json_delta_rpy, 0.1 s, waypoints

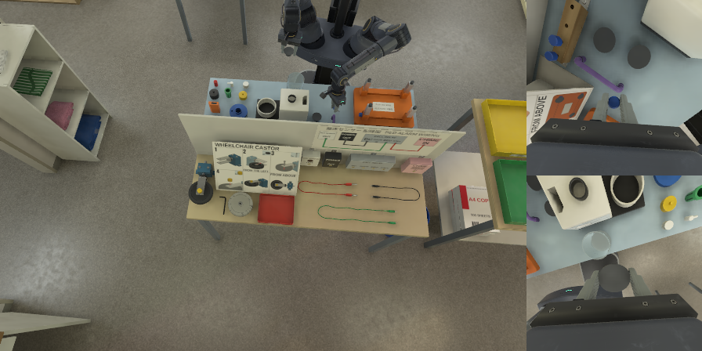R 390 -211 282, 0 0 -100, 0 -100 0, 52. L 546 95 122, 11 12 -99, -77 -62 -16, 20. Base. Camera 1554 12 1570, -34 -11 -93, -29 96 -1

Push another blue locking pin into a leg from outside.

{"right": {"position": {"x": 0.1, "y": -0.2, "z": 0.0}, "grip": 0.38}, "left": {"position": {"x": -34.3, "y": 4.1, "z": -11.6}, "rotation": {"roll": 6.6, "pitch": 5.8, "yaw": -4.2}, "grip": 0.00}, "base": {"forward": 0.1, "left": 0.7, "turn_left": 0.0}}
